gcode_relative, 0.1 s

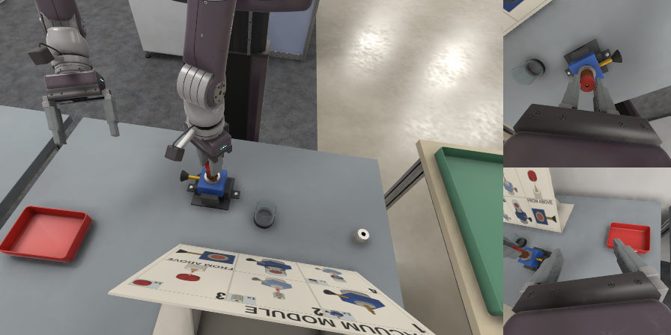R 475 -219 1026, 73 31 -61, 39 -92 0, 94. L 456 32 951, 0 -1 -100, -60 -80 1, 28. Base. Camera 800 145 1449, -58 -3 -82, -13 99 6

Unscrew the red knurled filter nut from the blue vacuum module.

T2 G91 G1 X0.0 Y0.0 Z0.0 A0.0 B0.0 C0.0 S0.0
